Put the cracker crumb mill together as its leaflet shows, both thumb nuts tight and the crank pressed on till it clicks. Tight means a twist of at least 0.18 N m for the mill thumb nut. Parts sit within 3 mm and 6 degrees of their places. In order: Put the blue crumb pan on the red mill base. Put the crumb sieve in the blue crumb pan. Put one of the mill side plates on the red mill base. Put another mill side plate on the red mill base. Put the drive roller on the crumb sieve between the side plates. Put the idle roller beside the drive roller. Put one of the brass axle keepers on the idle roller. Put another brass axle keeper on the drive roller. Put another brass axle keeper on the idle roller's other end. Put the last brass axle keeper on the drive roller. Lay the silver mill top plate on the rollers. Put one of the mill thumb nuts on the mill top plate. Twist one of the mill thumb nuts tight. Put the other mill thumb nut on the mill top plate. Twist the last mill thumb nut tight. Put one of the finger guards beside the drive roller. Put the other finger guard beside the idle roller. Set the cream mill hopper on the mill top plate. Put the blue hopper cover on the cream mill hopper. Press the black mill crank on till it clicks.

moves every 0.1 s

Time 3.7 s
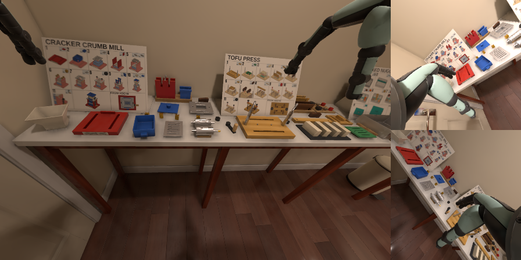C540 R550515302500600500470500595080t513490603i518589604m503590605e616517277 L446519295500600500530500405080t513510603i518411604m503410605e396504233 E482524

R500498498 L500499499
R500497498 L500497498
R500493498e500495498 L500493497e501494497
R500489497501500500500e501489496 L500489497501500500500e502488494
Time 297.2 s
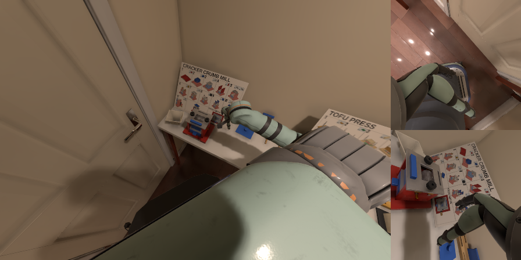C557 R541636351515599505480498598080t513493604i518586605m503585605e605601289 L437738245534551579525414544080t513510603i518411604m503410605e440626201 E471557

R529500495500486497500
R520500496501490498500
R511501498501494499500
R504500499500497499500
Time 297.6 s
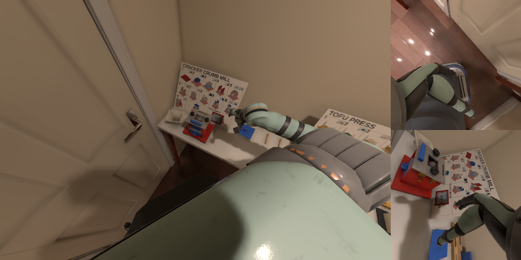C557 R552636350518598509461499592080t513493604i518586605m503585605e615589284 L437738245534551579525414544080t513510603i518411604m503410605e440626201 E471557

R500499500
hold
hold
hold
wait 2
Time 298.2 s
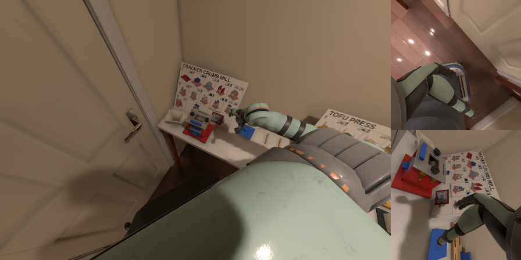C557 R553636350518598509460499592080t513493604i518586605m503585605e616588284 L437738245534551579525414544080t513510603i518411604m503410605e440626201 E471557

R498500500
hold
hold
hold
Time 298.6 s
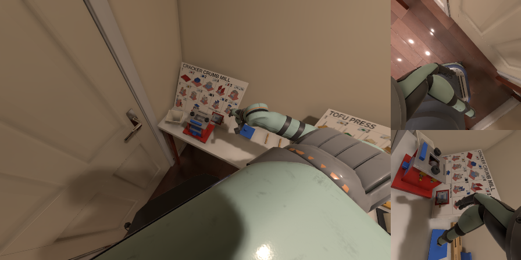C557 R553637350518598509460499592080t513493604i518586605m503585605e616589284 L437738245534551579525414544080t513510603i518411604m503410605e440626201 E471557

B500498495
B500494481
B499488464
B498484451
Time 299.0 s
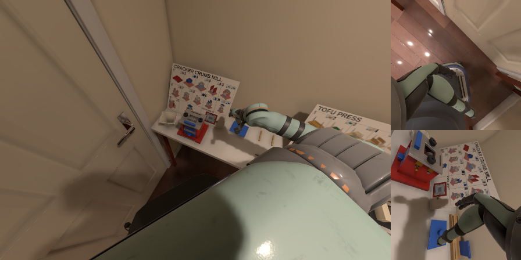C557 R553636350519598509460499592080t513493604i518586605m503585605e615589286 L438739245534551579525414544080t513510603i518411604m503410605e442626200 E471557

B498482445
R503499500 B499483450
B499487462
B499494480
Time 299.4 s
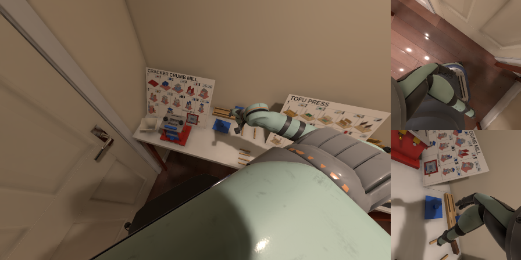C558 R552637349518598509460499592080t513493604i518586605m503585605e613589283 L436738244533551579525414545080t513510603i518411604m503410605e438626199 E471557

hold
hold
hold
hold
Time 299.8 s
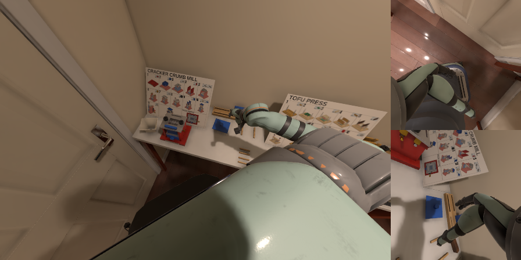C557 R553636350519598509460499592080t513493604i518586605m503585605e617589284 L437739245534551579525414544080t513510603i518411604m503410605e441626201 E471557

hold
hold
hold
hold
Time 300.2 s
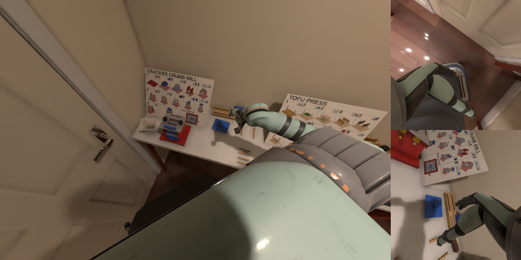C557 R553637349518598509460499592080t513493604i518586605m503585605e615589283 L436738245533551579525414544080t513510603i518411604m503410605e440626201 E471557

hold
R499496502500498499500
R502496506500496499500
R506501513501493499500
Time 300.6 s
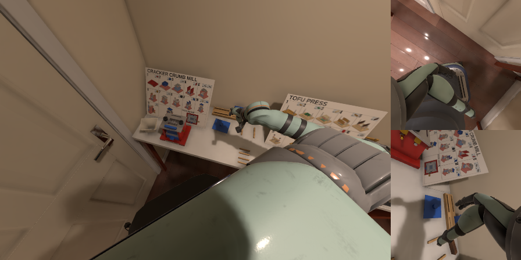C557 R554636352519598510456499590080t513493604i518586605m503585605e617587285 L437738245534551579525414544080t513510603i518411604m503410605e440626201 E471557

R508507519501489498500
R510511524501486497500
R512513527502484497500
R513513529503483497500
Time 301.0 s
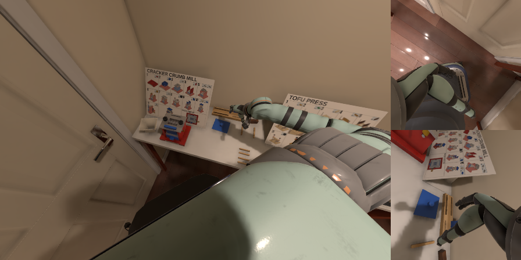C557 R559642363520596517437500578080t513493604i518586605m503585605e618581290 L437738245534551579525414544080t513510603i518411604m503410605e440626201 E471557

R513512529503484497500
R513510529503484497500
R513508530503483497500
R513507530503483498500
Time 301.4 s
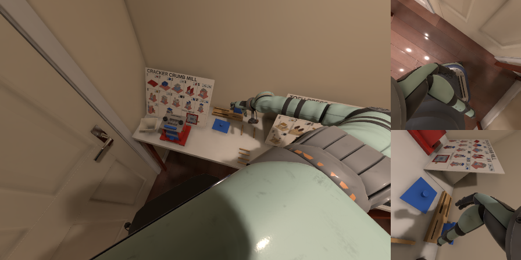C557 R565647376519595526419500559080t513493604i518586605m503585605e616573300 L437738245534551579525414544080t513510603i518411604m503410605e440626201 E471557

R513505529503484498500
R515502530504485497500e488487524
R515499531505485497500e490512510
R512500527504485498500
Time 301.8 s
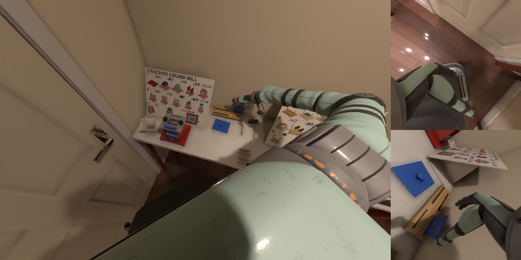C557 R571649390516592535408501539080t513493604i518586605m503585605e611569309 L437738245534551579525414545080t513510603i518411604m503410605e440626201 E471557

R510503521503486499500
R506505513502491500500
R502506507501495500500
R500503503
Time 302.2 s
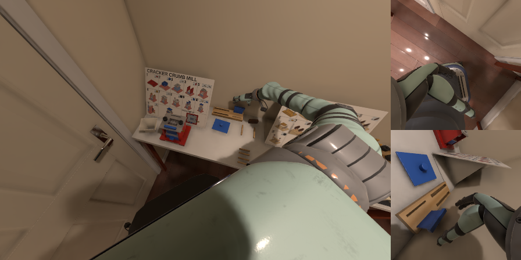C557 R574651396511592539404500528080t513493604i518586605m503585605e606580310 L437738245534551579525414544080t513510603i518411604m503410605e440626200 E471557

hold
hold
hold
hold
R500504499
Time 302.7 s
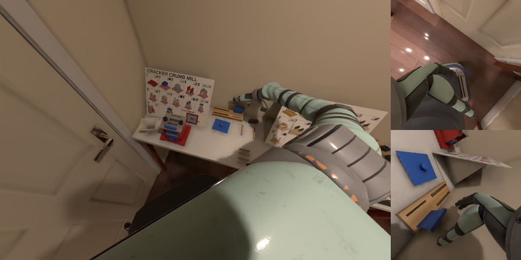C557 R574652396511591539404500527080t513493604i518586605m503585605e606581311 L437738245534551579525414544080t513510603i518411604m503410605e440626201 E471557

R500509499501500499500
R500513499
R499516499
R499514499
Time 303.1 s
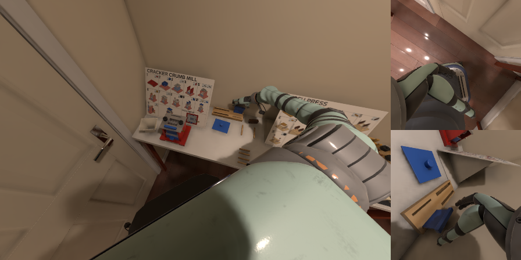C557 R574658396512591540404500527080t513493604i518586605m503585605e603585310 L437738245534551579525414544080t513510603i518411604m503410605e440626200 E471557

R499510499
R499505499
hold
hold
R500498500t500503500i500497500m500497500
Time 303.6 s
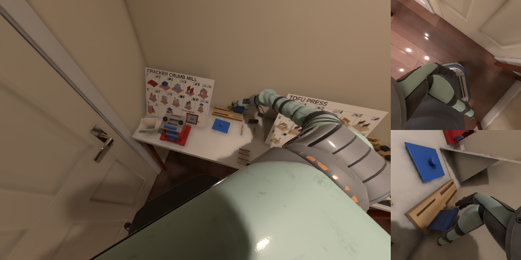C557 R574661396512591540404500527080t513493604i518586605m503585605e601588310 L437738245534551579525414544080t513510603i518411604m503410605e440626200 E471557

Rt500505500i500495500m500494500
Rt500505500i500495500
Rt500504500i500495500m500494500
Rt500505500i500495500m500494500
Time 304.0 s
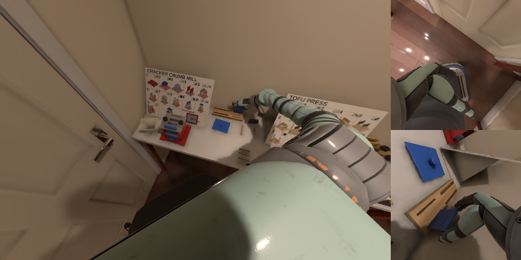C557 R574661396512591540404500527068t513499605i517580605m503579605e601588310 L437738245534551579525414544080t513510603i518411604m503410605e440626200 E471557

Rt500505500i500495500m500495500
Rt500501500i500499500m500499500
Rt500508501i500496501m500498500
Rt500517501i500490501m500495500
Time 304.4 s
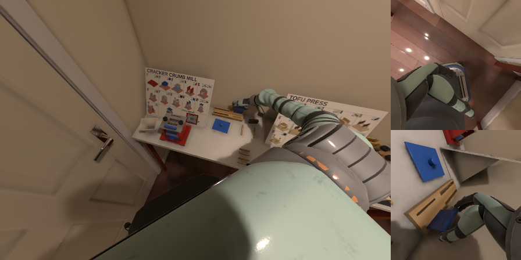C557 R574661396512591540404500527065t513500604i518578605m503577605e601588310 L437738245534551579525414544080t513510603i518411604m503410605e440626200 E471557

Rt500523500i500486501m500493500
Ri500486500m501492500
hold
hold
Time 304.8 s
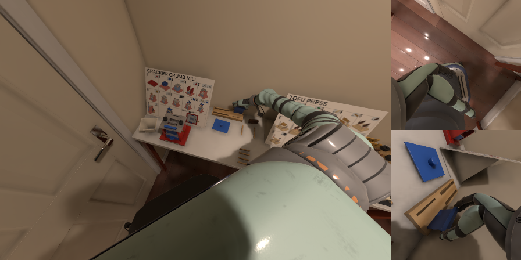C557 R574661396512591540404500528062t513502605i518577606m503576605e601588311 L437738245534551579525414544080t513510603i518411604m503410605e440626201 E471557

R499493499i499486500
R499487499
R498483498
R495480497
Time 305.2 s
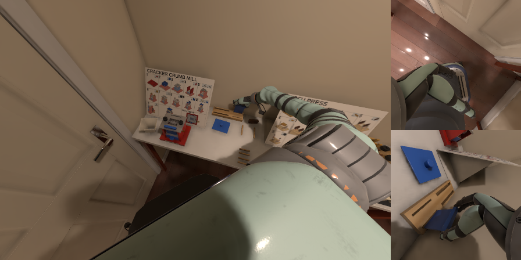C557 R574656396512591540404501528061t512502605i519577606m503575605e604585310 L437738245534551579525414544080t513510603i518411604m503410605e440626200 E471557

R487479494
R477479490e510477502
R467479485t503521499i498485500m500496499e509472505
R460479482e506471508
